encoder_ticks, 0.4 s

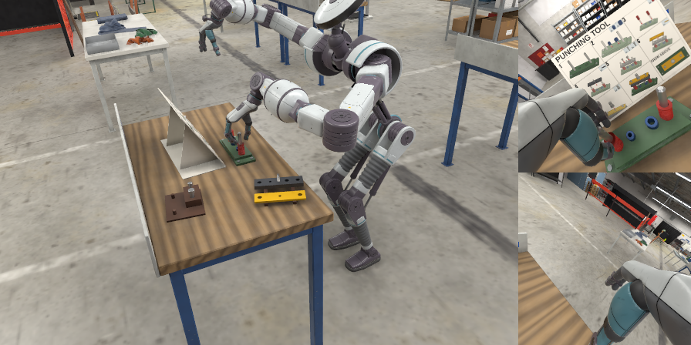R joints 170 75 -115 116 -107 115 -81, 592 -517 333, 1 1 -100, 31 -95 -1, 119, tips 21 -14 152, 30 130 154, 6 130 155. L joints 112 45 -80 127 52 -90 78, 659 76 103, 0 0 -100, -100 2 0, 31, tips 21 -31 153, 34 -83 155, 9 -82 154. Torso joints 396. Base. Camera 1108 1621 894, -27 -81 -52, -93 36 -8
3978,2902,744,3363,835,3361,1125,119,21,-14,152,30,130,154,6,130,155,3323,2563,1143,3493,2634,1027,2930,31,21,-31,153,34,-83,155,9,-82,154,396,0,0,2048

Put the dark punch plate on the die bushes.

3979,2902,744,3363,835,3362,1124,119,21,-14,152,30,130,154,6,130,155,3366,2628,1183,3488,2760,1138,2706,63,21,-15,153,34,-100,155,9,-100,154,395,0,0,2048
